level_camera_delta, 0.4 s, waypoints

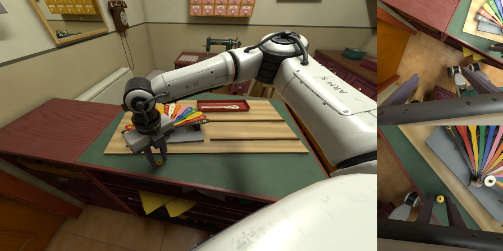R -104 405 243, -1 100 0, 74 1 68, 34. L -408 139 78, 0 100 0, 91 0 41, 128. Base. Head -24 44. Camera 430, 0 69 72, 100 0 0

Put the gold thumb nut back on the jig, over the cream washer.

R500509501500500500500 L500500500 B500500500 E501500
